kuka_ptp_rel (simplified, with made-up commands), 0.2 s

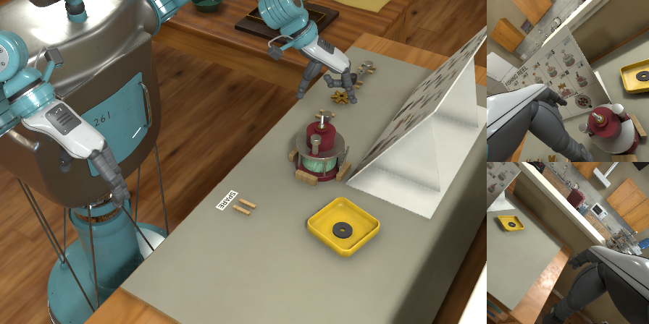R joints 141 69 -82 118 -85 98 -130, 433 -305 316, 0 0 -100, 100 0 0, 96, tips 15 -12 123, 21 106 124, 4 106 125. L joints 142 42 -121 110 79 -76 90, 558 235 177, 0 0 -100, -91 -41 0, 69, tips 15 12 123, 16 -102 125, 6 -43 77. Torso joints 221. Base. Camera 993 -702 944, -42 60 -68, 83 55 -3

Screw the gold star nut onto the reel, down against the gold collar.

L: GRIP(71.6)
L: SET_middle({middle_x -0.1, middle_y -0.8, middle_z -1.0})
